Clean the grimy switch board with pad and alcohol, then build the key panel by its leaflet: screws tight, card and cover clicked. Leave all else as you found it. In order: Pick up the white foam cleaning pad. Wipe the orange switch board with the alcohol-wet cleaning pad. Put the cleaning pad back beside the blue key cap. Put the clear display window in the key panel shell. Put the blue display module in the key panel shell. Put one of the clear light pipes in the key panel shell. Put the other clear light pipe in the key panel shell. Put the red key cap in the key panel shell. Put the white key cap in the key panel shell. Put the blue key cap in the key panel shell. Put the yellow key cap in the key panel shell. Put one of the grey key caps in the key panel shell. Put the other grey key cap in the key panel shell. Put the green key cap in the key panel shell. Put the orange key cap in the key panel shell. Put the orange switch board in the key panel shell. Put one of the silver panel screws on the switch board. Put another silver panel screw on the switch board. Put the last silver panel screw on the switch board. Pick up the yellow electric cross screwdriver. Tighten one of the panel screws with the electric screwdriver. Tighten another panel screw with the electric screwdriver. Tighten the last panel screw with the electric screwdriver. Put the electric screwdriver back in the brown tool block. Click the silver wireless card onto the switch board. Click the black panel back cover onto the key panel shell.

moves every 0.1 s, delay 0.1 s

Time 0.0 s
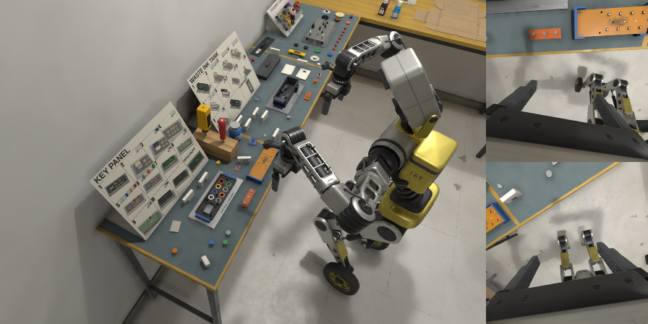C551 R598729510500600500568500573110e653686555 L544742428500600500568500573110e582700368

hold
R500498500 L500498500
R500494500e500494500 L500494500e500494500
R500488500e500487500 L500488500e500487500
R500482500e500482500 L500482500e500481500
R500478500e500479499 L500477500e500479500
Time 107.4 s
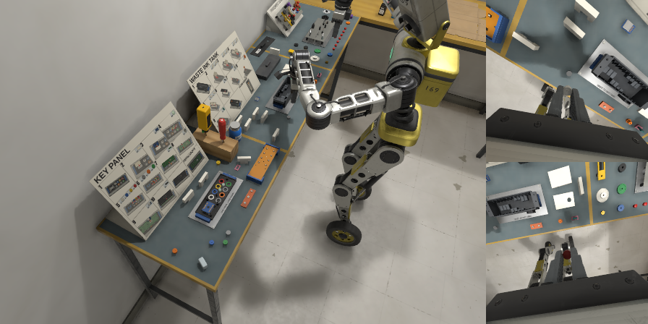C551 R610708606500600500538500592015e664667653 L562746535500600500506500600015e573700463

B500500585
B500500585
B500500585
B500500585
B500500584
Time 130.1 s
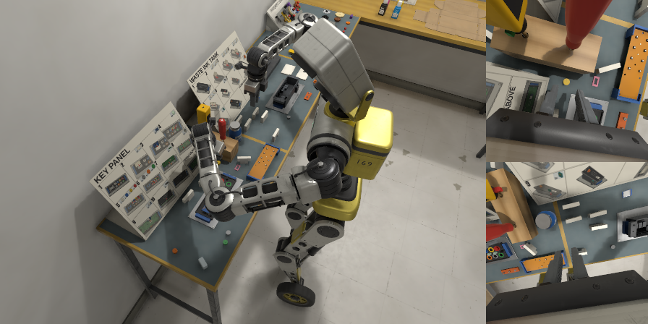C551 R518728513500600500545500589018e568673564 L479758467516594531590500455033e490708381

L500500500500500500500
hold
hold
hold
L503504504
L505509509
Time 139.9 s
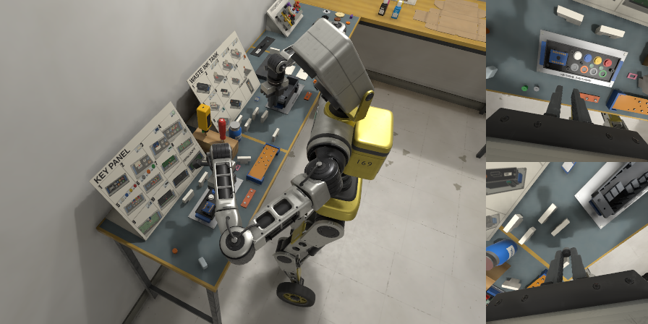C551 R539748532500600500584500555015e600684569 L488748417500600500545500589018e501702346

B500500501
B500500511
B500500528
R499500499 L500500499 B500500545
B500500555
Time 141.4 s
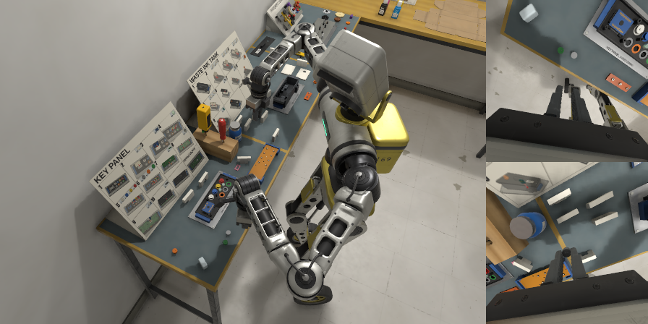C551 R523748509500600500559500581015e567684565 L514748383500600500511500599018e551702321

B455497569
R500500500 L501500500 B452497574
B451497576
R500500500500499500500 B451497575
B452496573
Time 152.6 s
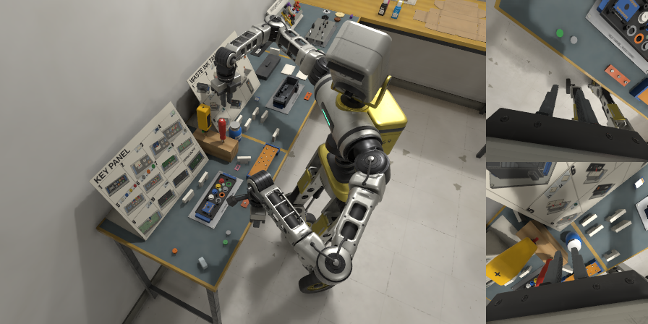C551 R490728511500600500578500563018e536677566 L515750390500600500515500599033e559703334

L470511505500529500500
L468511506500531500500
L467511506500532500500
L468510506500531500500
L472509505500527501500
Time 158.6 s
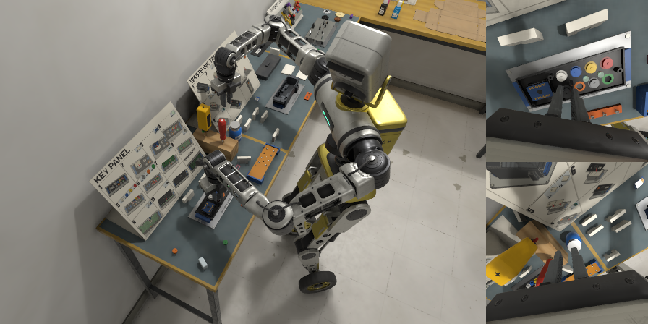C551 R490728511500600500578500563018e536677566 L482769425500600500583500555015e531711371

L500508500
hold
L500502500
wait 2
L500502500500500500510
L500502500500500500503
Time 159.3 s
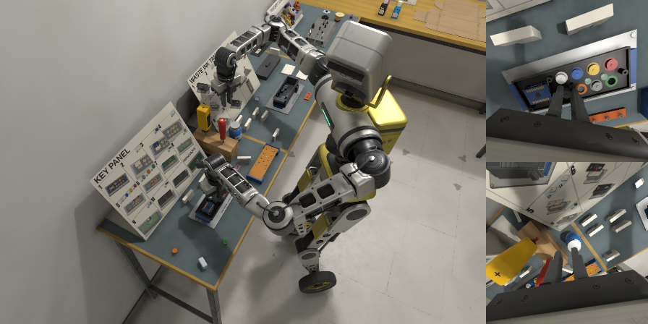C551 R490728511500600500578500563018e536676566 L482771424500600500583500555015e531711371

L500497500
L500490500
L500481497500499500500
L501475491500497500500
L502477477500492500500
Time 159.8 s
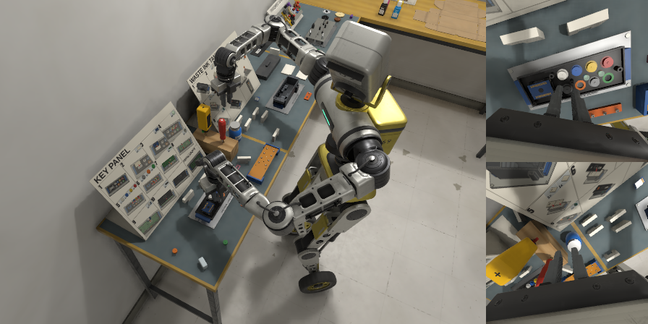C551 R490728511500600500578500563018e536677566 L482765424500600500583500556018e531710370

L503486458500485500500
L505493445500480499515e519493462
L506496441500478499500
L505496446500479500500
L505497453500482500500
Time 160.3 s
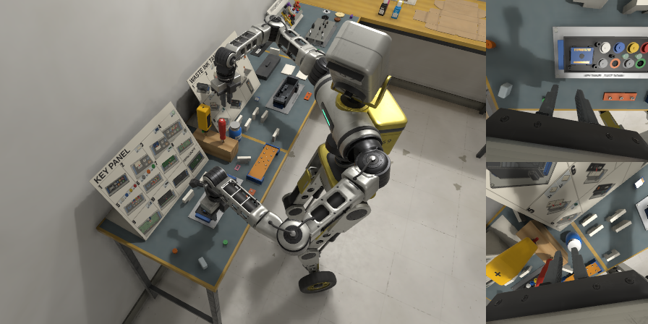C551 R490728511500600500578500563018e536677566 L485759396500600500558500582033e541706350

L503498464500487500500
L502499477500492500500
L501500488500495499500
hold
L500500499
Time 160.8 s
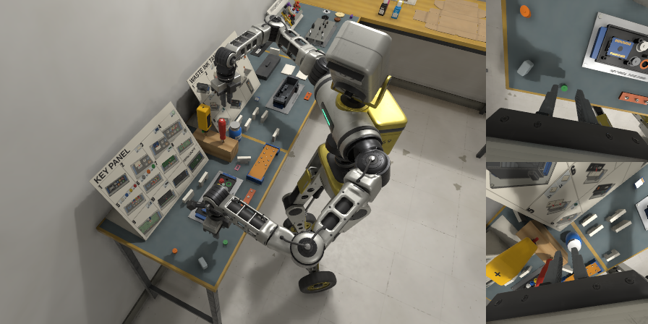C551 R490728511500600500578500563018e536677566 L486758384500600500545500589033e546705345

hold
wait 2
L506503497
L511507494
L513516493
L512524494
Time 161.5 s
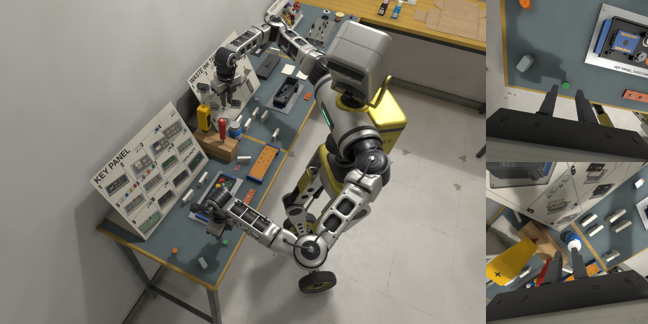C551 R490728511500600500578500563018e536677566 L489761382500600500545500589033e548706343

L508526496
L502523498
L500518500
L500513501
L500506500
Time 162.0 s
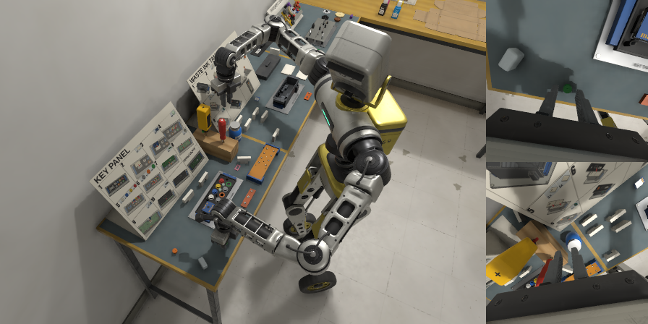C551 R489728511500600500578500563018e536677566 L491773381500600500545500589033e552710342

hold
hold
L500500500500500501493
hold
hold
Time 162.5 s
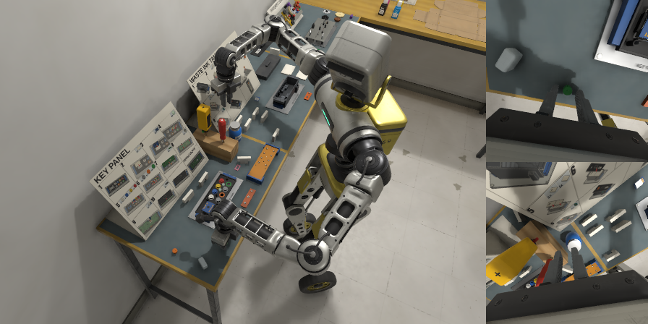C551 R490728511500600500578500563018e536677566 L491773381499600500545500589026e552711342

L500500500500500500493
hold
L500500500500500500493
hold
L500500500500500500494
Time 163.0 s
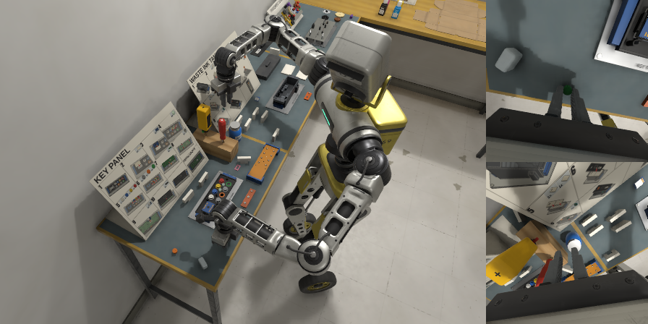C551 R490728511500600500578500563018e536677566 L491773381499600500545500589015e552711342

hold
L500500500500500500494
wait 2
L500493500
L500485500
L500475502e496487497
L500469507
L500474522
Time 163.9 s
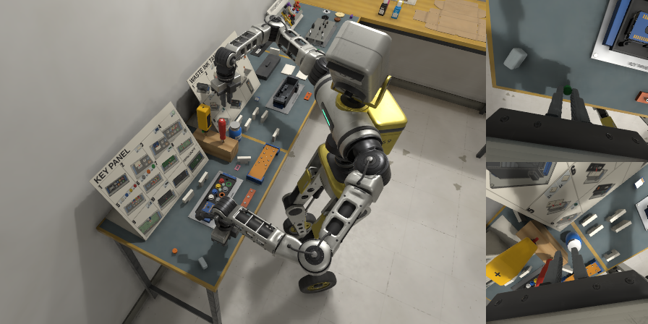C551 R490728511500600500578500563018e536677566 L491765382499600500545500589015e551707341

L499484539
L499493551
L500497557
L501499559
L500498559
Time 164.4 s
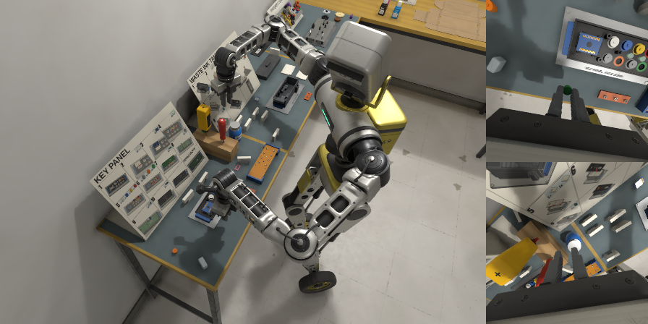C551 R489728511500600500578500563018e536677566 L491759403499600500545500589015e542708351

L499498559
L500499558e478499542
L501499551
L500499542
L500499529
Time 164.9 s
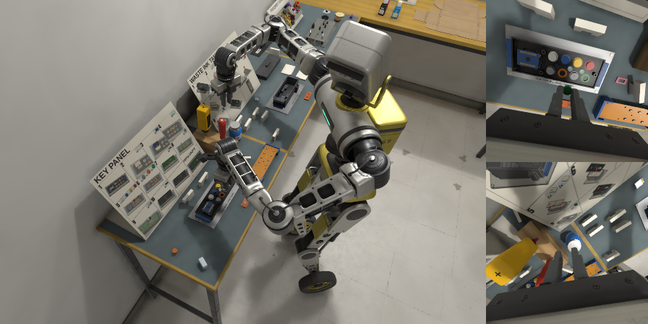C551 R489728511500600500578500563018e536676566 L492758436500600500545500589015e529709376

L500499517500501500500
L500500508
L500500502500500500500
L500500500
hold
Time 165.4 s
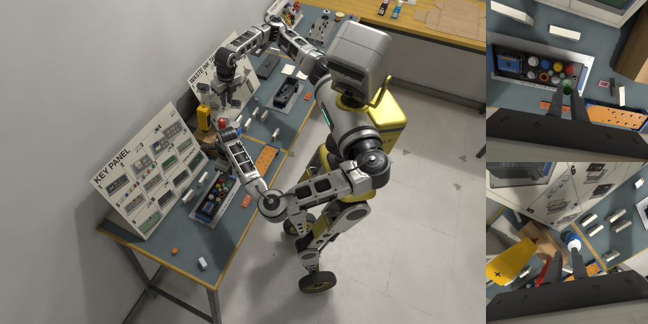C551 R490728511500600500578500563018e536676566 L492758443500600500545500589015e528709380

hold
L501505499
L502511499
L503518499
L503523499
L502521499
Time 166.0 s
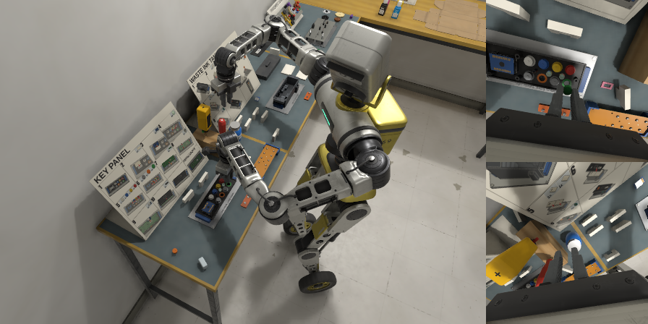C551 R490728511500600500578500563018e536676566 L493765442500600500545500589015e529713380

L500515500
L500511500
L500508500
hold
L500501500
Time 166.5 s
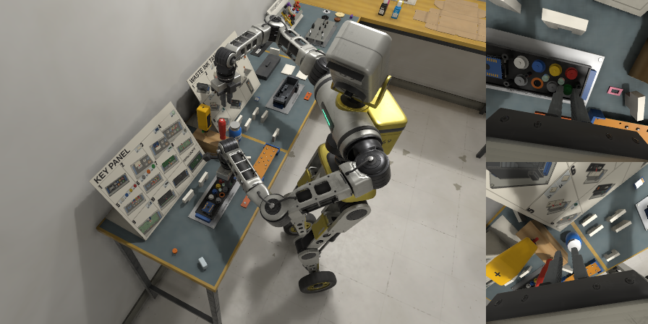C551 R490728511500600500578500563018e536676566 L493771442500600500545500589015e530715380

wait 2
L500501500500500500510
L500501500500500500503
L500497500
L500490499
L498482498501499501500
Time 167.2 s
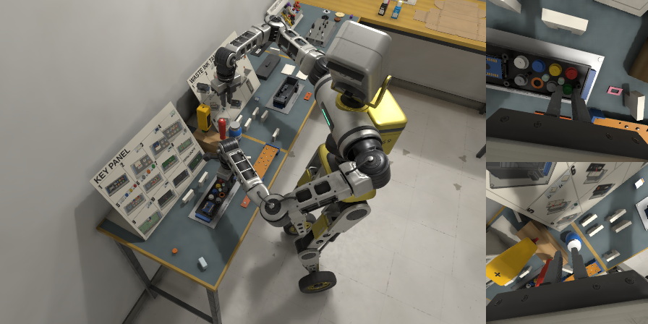C551 R489728511500600500578500563018e536676566 L493769442500600500545500589018e530715380

L495476493
L488477480500496503500
L479487464501492505500
L472495453502489506515e509492468
L469498449501489507500
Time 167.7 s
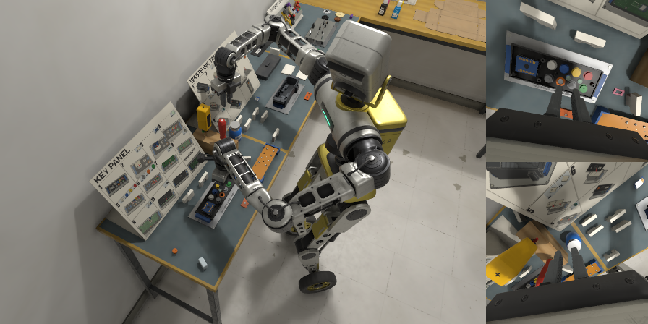C551 R490728511500600500578500563018e536676566 L486760431494600501537501593018e530711373

L469498449501489508500
L470498449501488508500
L470498449501488507500
L469497449501489507500
L469497449501489508500
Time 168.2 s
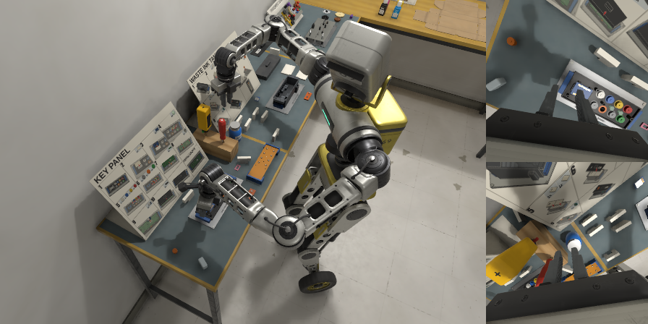C551 R490728511500600500578500563018e536676566 L467759400479598501514502599033e537708357

L470497448502489508500
L473498452501490507500
L476498459501491506500
L481498469501493505500
L488499480500495503500
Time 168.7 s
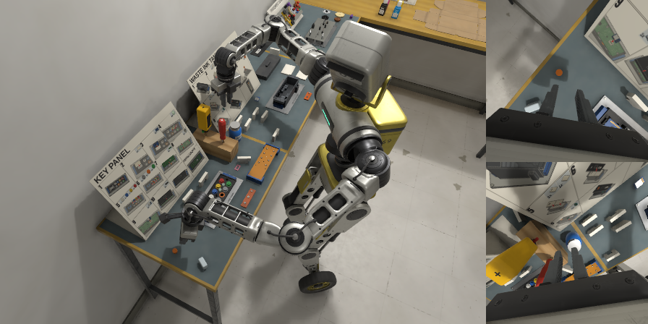C551 R490728511500600500578500563018e536676566 L454758378468595499497500600033e539707353

L494500489500497502500
hold
hold
hold
L500500500
hold
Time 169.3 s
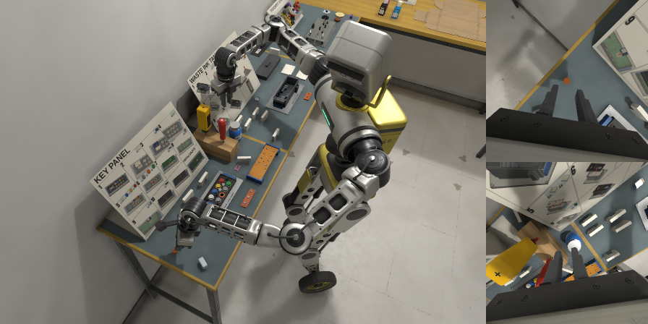C551 R490728511500600500578500563018e536676566 L452758374466594498494500600033e539707353

hold
L495504500
L490510500
L490518500e493502511
L493524500
L497524500
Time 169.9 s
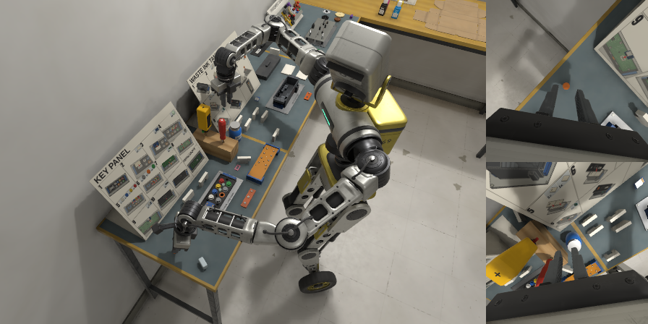C551 R490728511500600500578500563018e536676566 L448765374466594498494500600033e537708358

L500522500
L500517500
L500512501
L500506500
hold
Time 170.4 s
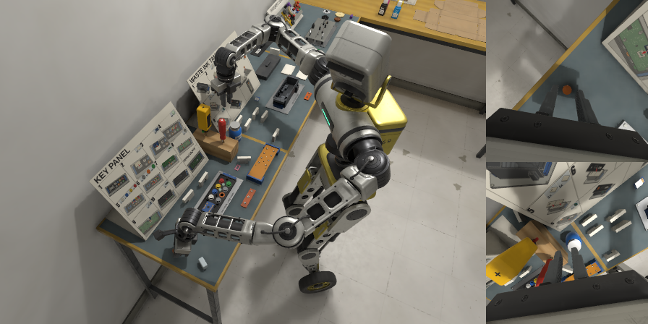C551 R489728511500600500578500563018e536676566 L448773374466594498494500600033e537711360

hold
L500499500499500500493
L500500500
L500500500500500500493
hold
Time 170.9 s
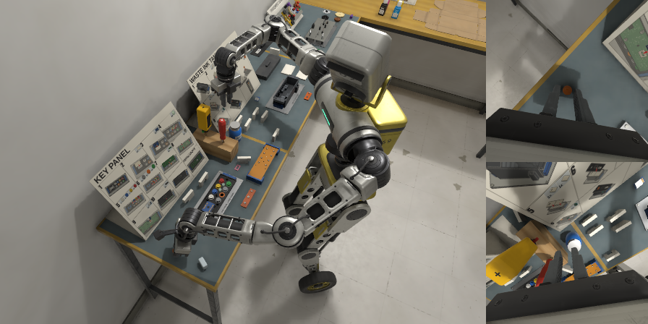C551 R490728511500600500578500563018e536676566 L448773374466594497494500600021e536711360

L500500500500500500493
hold
L500500500500500500494
hold
L500500500500500500494
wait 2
R508500497500504500540 L500493500
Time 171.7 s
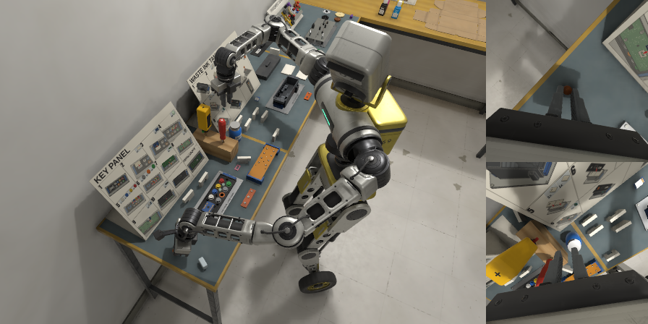C551 R490728511500600500578500563018e536676566 L448773374466594497494500600015e536711360

R519500493500509500540 L500484500
R534500488500516500540 L502473502
R546500483500523500517 L505468507500501500500
R550503477500527500500 L514474522500506500500
R548507473500529500500 L524486538500511500500e508498487
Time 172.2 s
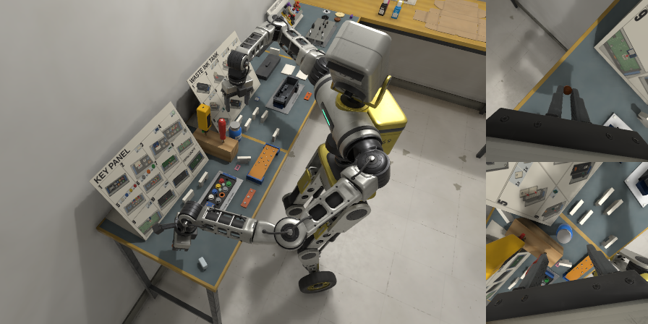C551 R506728505500600500592500538074e539677569 L449761376465594498495501600015e538707356

R540515467500529500500 L530495549500513500500e508502490
R531522461499529500500e469495475 L533499552501514499500e505504495
R522529455499529499500e459497463 L534501553501515499500
R515533453499528499500 L535500554500515499500
R511532456500526500500 L535499554500514499500
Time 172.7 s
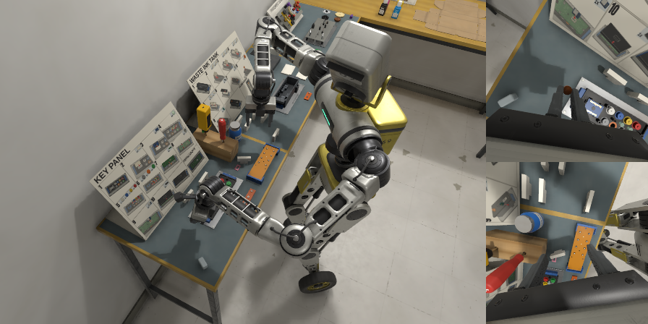C551 R523738487500600500600500490074e526675558 L465758400466594506518501598015e541709353

R509528462500522500500 L534500553500514499500
R507519473499516500500 L530500548501512500500
R504512484499510500500 L525499541501510500500
R501506492 L518499529500508500500
L511500517500505499500
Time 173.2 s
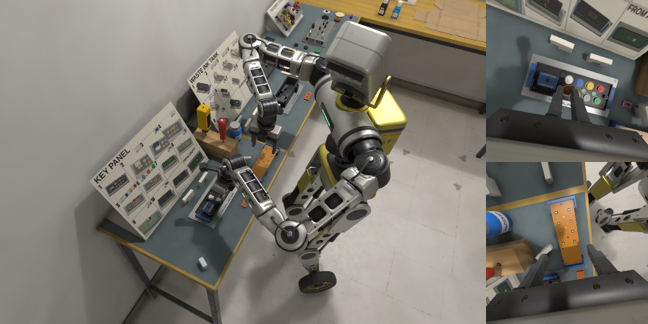C551 R527751469500600501590500456074e511681538 L483758428468594514542500591015e538713359

L505500508
hold
L500500500
hold
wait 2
L502505499
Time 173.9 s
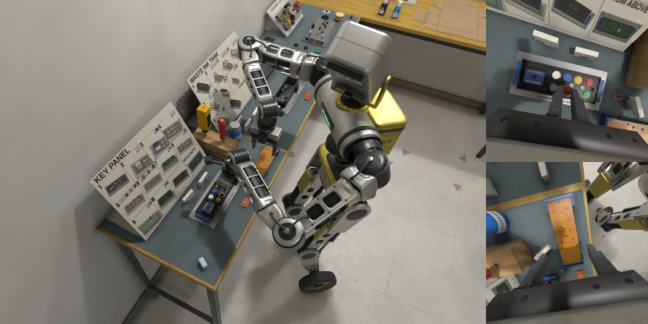C551 R527751469500600500590500456074e511681538 L485758431470594515544500590015e537713360

L504511497
L504518497500500501500
L503522498e505506498
L502520499
L501515499
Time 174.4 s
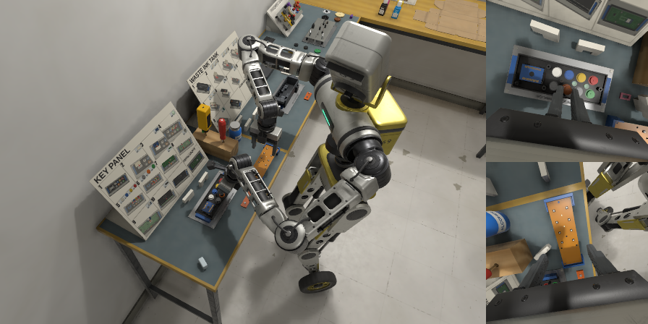C551 R527751469500600500590500456074e511681538 L486765430469594515544500590015e539716359

L501511499
L500508500
hold
L500501500
hold
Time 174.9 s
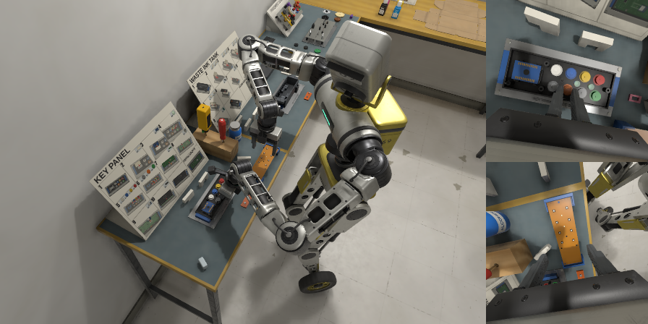C551 R527751469500600500590500456074e511681538 L487770430469594515544500590015e541718359

hold
L500501500499500500510
L500501500499500500503
R499504498 L500497500
R496511493500501500500 L499493500
R494521487 L501482498
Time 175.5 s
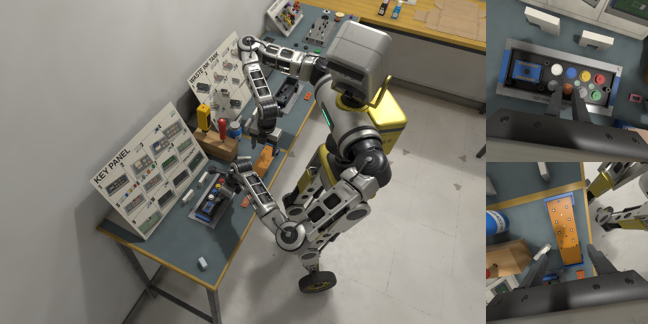C551 R527752468500600500590500456074e511682537 L487769429469594514544501590018e540718359

R492532482 L504474495500500499500
R494537485 L513474484499500496500
R497534493e497516487 L525479469497500492500
R499526498e499511495 L534484459495500490500
R500517499 L536485456495500490500
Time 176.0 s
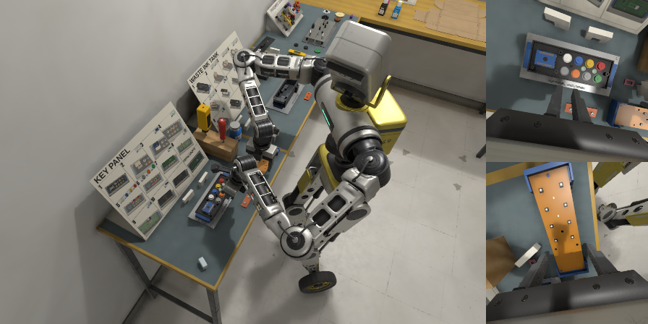C551 R524770462500600501589500455074e508692528 L496757417477597511544501590018e544710349

R500510500 L537487455495500489500
L537487455495500489500
L534487459495500490500
L530489464496501491500
L523492472497500493500
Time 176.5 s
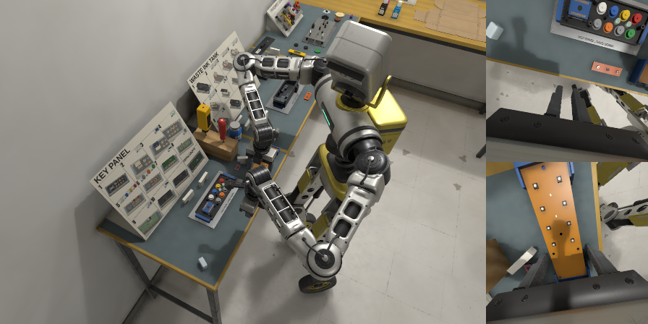C551 R524773462500600500589500455074e508694528 L513750397493600503545500590018e556704337

R500500500 L515495482498500495500
R500500500500501500493 L508497491499500497500
hold
hold
R500500500500500500493
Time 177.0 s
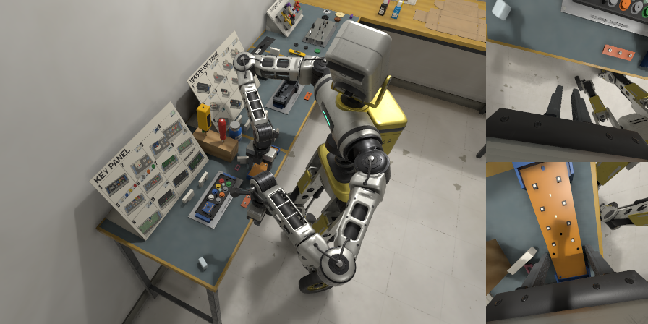C551 R524773462500600500589500454067e508694528 L519748390499600501545500589018e562701332

hold
R500500500500500500493
hold
R500500500500500500493
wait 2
R500492500500500500504 L498495505504498500540
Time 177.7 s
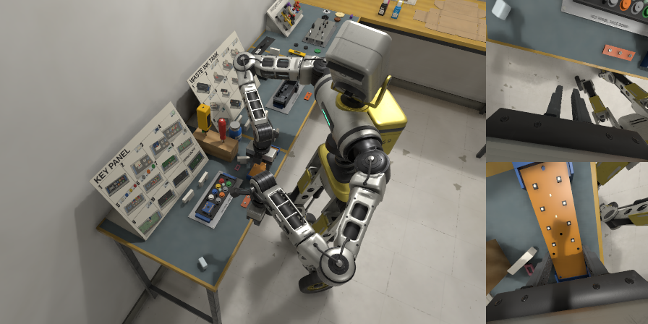C551 R524773462500600500589500454057e508694528 L519748390500600500545500589018e562701332

R500483500 L496488511510496500540e502493497
R500473500 L493477519519493500540e506492495
R499466500499500500500 L490468527527490500516e509497495
R493461497492505497500 L488462532531489501500
R488460494483511494500 L487459534533488501500
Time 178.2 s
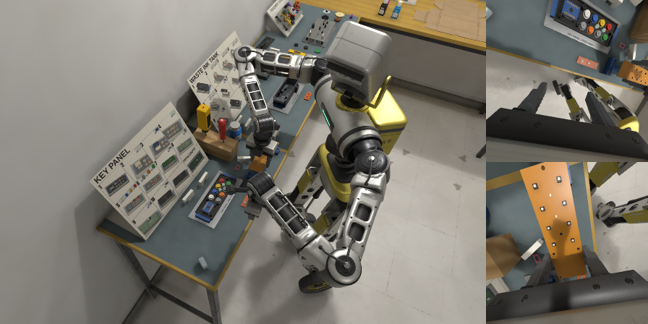C551 R522757461501600495588497452057e509686533 L515735401497592538532465588074e565699330

R483458491476515492500 L486456534534488500500
R479456489472517490500 L486456533534488499500
R476455488471517488500 L487456532534491497500
R476455489471516486500 L487455532535494494500
R476454489472515484500e521504525 L488454531535495493500
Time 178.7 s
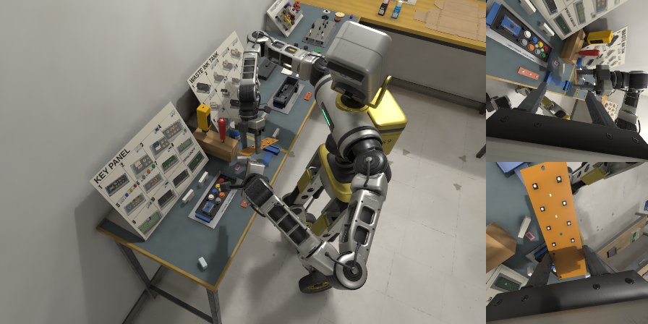C551 R513735456510586451568458440057e520685552 L508713418489558581515421559074e568703329

R476453490472514482500 L488455530534495493500
R476452490472513481500 L489459526531495494500
R476452491472512480500 L490465521527496495500
R476451492472509479500 L493476515519497497500
R476451493473506478500 L496486509512498498500e497508506
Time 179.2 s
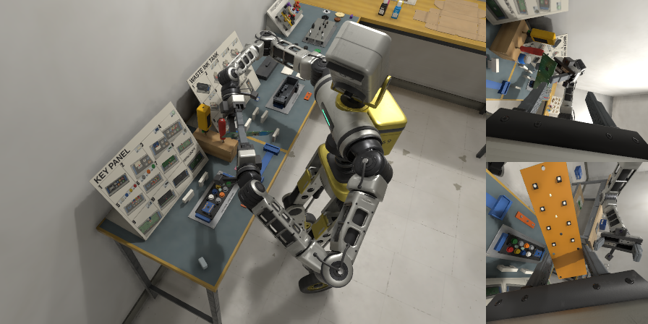C551 R499709452515544412532413462057e529690561 L502691431485507599501400507074e564713335

R479456494475504479500 L499493504
R482463495479503482500
R487474496485502487500
R492484497491502492500
R497493499496501496500
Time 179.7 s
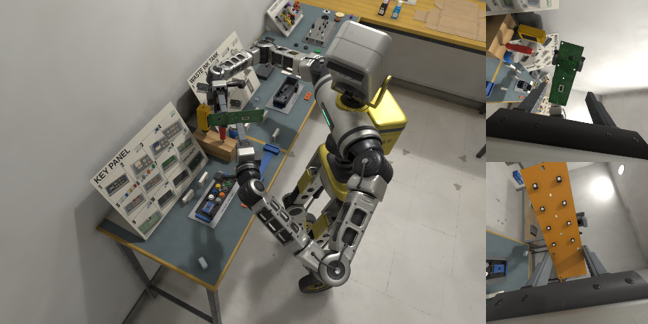C551 R489689449516503401501400497057e527698558 L502688433484500599500400500074e563715337

R500498500
hold
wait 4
R501500499
hold
hold
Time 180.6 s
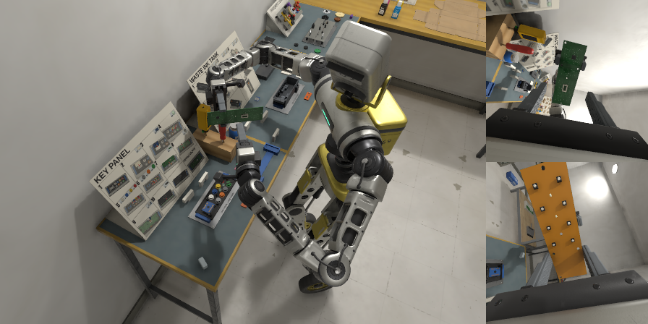C551 R489688449516501401499400499057e527698558 L502688433484500599500400501074e563715337

hold
L499500507
L497500515501500500500
L496500524
L495500530
